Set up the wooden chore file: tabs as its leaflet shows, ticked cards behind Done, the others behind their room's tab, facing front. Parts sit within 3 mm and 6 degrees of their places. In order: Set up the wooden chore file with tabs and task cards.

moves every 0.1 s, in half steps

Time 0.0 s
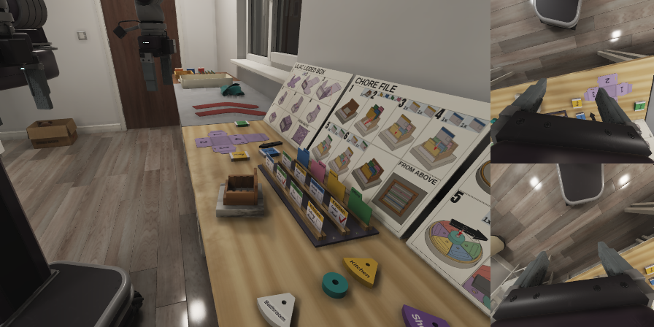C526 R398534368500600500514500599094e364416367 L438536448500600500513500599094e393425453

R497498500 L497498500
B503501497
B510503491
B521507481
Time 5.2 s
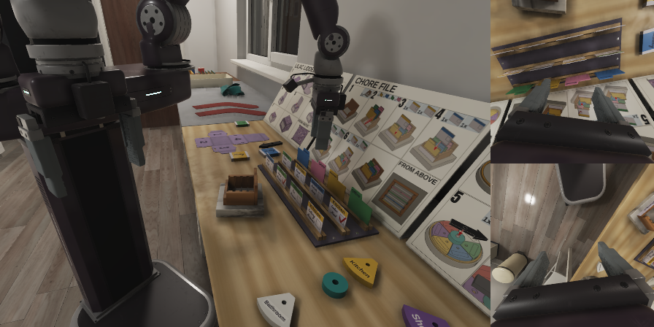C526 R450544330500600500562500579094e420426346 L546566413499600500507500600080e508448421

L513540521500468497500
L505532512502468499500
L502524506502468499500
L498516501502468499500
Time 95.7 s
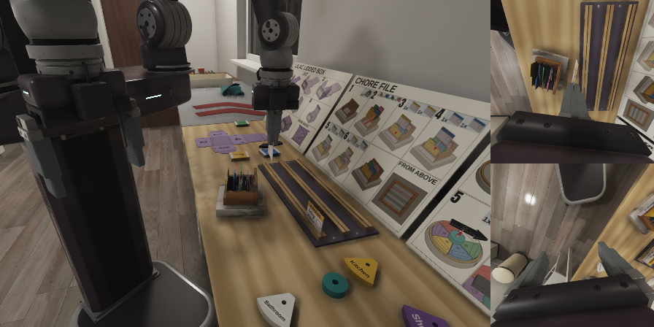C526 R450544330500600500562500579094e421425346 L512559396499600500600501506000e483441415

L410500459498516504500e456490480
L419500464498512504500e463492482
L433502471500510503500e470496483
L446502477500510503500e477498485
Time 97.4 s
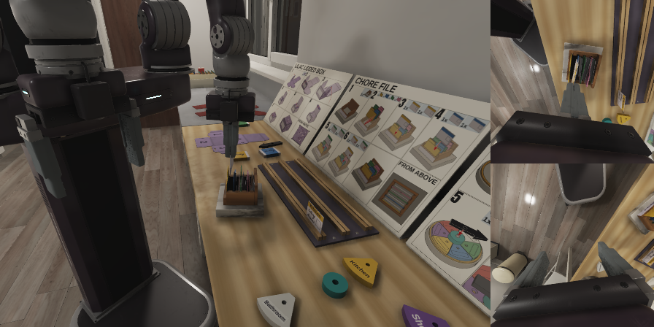C526 R449544330500600500562500579094e421425346 L490562385497600500600503493000e473441408

L498536501
L498540501
L497536500
L497530500
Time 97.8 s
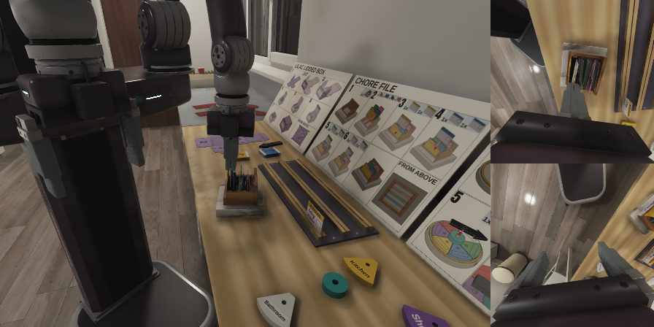C526 R449544330500600500562500579094e421425346 L490570385497600500600503493000e476447403

L498520501
L500510500
L498504501
hold
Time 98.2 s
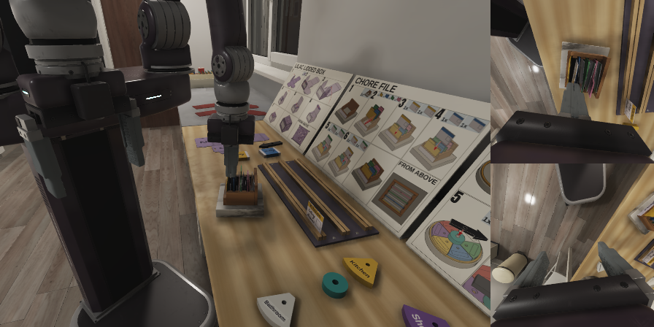C526 R449544330500600500562500579094e421425346 L490573385497600500600503493000e477449402

hold
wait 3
L500500503
hold
L498498501500502500513
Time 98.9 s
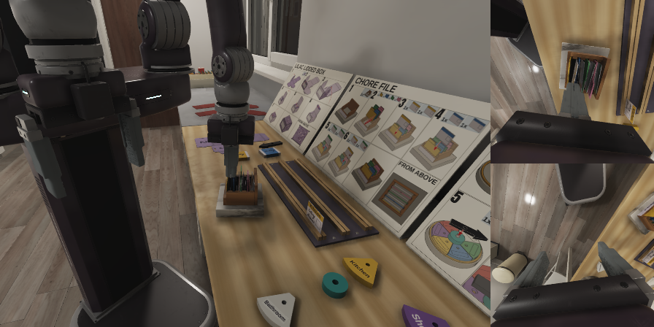C526 R449544330500600500562500579094e421425346 L490574386497600500600503493000e478450402

hold
hold
hold
hold
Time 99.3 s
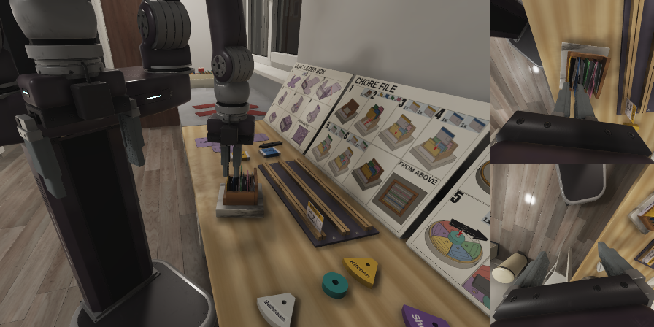C526 R449544330500600500562500579094e421425346 L490574385497600500600503492013e477449402

L498492501
L501484502500498500500
L513478494500496500500
L533480483499492498500
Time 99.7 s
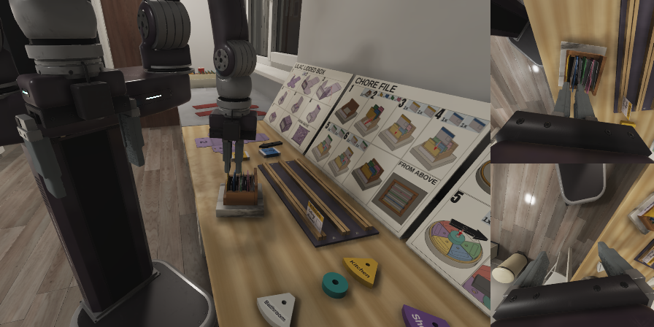C526 R449544330500600500562500579094e421425346 L492570384497600500600503494013e477448403

L559486468500488497500
L581492457502484499500
L596496449502480499500
L599498447500480497500
